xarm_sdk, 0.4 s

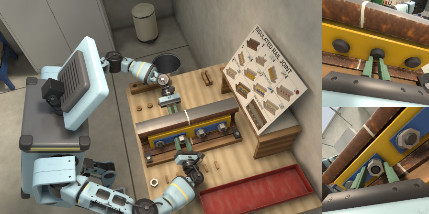R 566 -68 100, -1 100 0, 86 1 -51, 49. L 568 78 97, 3 -91 -42, -100 -3 1, 16. Base. Camera 458 -764 1316, 4 61 -79, 97 -21 -12
right.set_servo_cartesian([566.1, -68.0, 99.6, -89.6, -59.4, 0.4])
right.set_gripper_position(375)
left.set_servo_cartesian([568.0, 77.8, 97.5, 179.0, -65.1, -87.1])
left.set_gripper_position(126)
base.move(0.0, 0.0, 0.0)

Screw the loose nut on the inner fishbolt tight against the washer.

right.set_servo_cartesian([568.6, -69.1, 98.5, 88.4, -68.8, -177.5])
left.set_servo_cartesian([567.1, 72.2, 97.6, 178.8, -65.3, -87.0])
base.move(0.0, -0.1, 0.0)
